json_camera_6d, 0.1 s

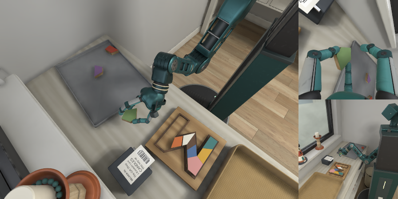R -76 56 621, -75 53 39, -58 -81 -2, 61, tips 0 -35 152, 38 22 153, -32 19 154. Base. Camera 677, 0 -47 -88
{"arm": {"position": [-0.076, 0.056, 0.621], "rotation": [-0.311, 0.242, -0.919, -0.583, -0.812, -0.016], "gripper": 0.061, "thumb": [0.000, -0.035, 0.152], "index": [0.038, 0.022, 0.153], "middle": [-0.032, 0.019, 0.154]}, "base": [0.000, 0.000, 0.000]}

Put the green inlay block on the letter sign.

{"arm": {"position": [-0.032, 0.089, 0.602], "rotation": [-0.385, 0.201, -0.901, -0.501, -0.865, 0.021], "gripper": 0.046, "thumb": [0.000, -0.030, 0.151], "index": [0.039, 0.022, 0.153], "middle": [-0.026, 0.016, 0.152]}, "base": [0.000, 0.000, 0.000]}
